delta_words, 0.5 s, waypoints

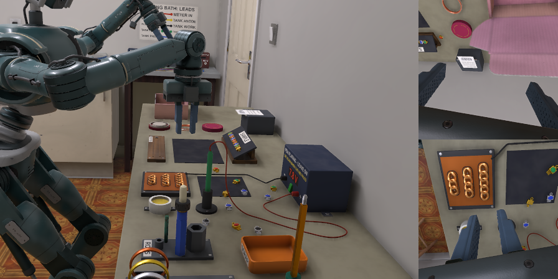R -41 288 993, 0 100 -1, 95 0 30, 25. L -159 136 1719, 59 80 -8, 18 -3 98, 110. Base. Camera 454, 2 30 95, 100 -6 0

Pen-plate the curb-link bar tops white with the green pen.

R right 34 up 25 near 73 ccw 42 tipleft 1 open 9 L right 0 B500500500
